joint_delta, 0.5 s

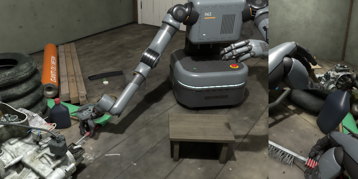R joints 21 35 22 26 -17 -54 112, 391 -752 21, 22 -11 -97, -58 -81 -4, 28, tips 17 24 123, 26 70 124, 6 68 125, -13 40 67. L joints 59 12 -20 75 91 -55 4, 638 -158 524, -31 -81 -50, -68 56 -48, 44, tips 16 -16 124, 26 -77 124, 6 -77 125, -13 -40 67. Torso joints 11. Camera 1438 -526 859, -87 3 -49, 6 100 -4

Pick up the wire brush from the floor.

R502501498493499505502487t500506500i500492500m500491500r500501500 Lt500500500i500500500m500500500r500500500
